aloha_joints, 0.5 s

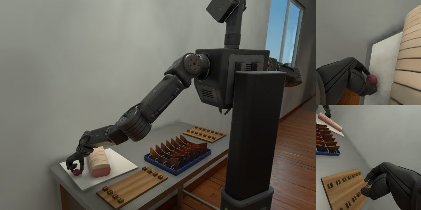R joints -9 81 -18 100 132 -30 -74, 437 -369 191, 18 19 -97, 68 68 26, 15, tips 13 26 105, 18 54 105, 4 53 105, -11 54 102, -24 55 91. L joints -19 50 9 73 27 -38 48, 345 625 34, 0 0 -100, -64 -76 0, 17, tips 13 -19 105, 13 -60 106, 6 -36 62, -8 -34 55, -18 -33 50. Torso joints 921. Base. Camera -632 696 572, 87 -44 -23, -45 -89 2
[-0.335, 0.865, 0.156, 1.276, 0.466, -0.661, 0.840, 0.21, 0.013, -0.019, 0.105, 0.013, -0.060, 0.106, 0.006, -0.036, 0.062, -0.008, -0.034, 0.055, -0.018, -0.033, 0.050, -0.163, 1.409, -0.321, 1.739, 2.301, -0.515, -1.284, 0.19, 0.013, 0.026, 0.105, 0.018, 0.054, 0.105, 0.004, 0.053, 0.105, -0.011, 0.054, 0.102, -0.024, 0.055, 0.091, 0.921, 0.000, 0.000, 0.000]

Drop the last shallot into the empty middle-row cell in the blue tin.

[-0.385, 0.903, 0.182, 1.338, 0.487, -0.693, 0.870, 0.01, 0.013, -0.027, 0.103, 0.014, -0.052, 0.104, 0.006, -0.037, 0.057, -0.008, -0.034, 0.051, -0.017, -0.033, 0.046, -0.167, 1.411, -0.318, 1.740, 2.305, -0.513, -1.287, 0.19, 0.013, 0.025, 0.105, 0.018, 0.053, 0.105, 0.004, 0.053, 0.105, -0.011, 0.054, 0.102, -0.024, 0.055, 0.091, 0.921, 0.000, 0.000, 0.000]
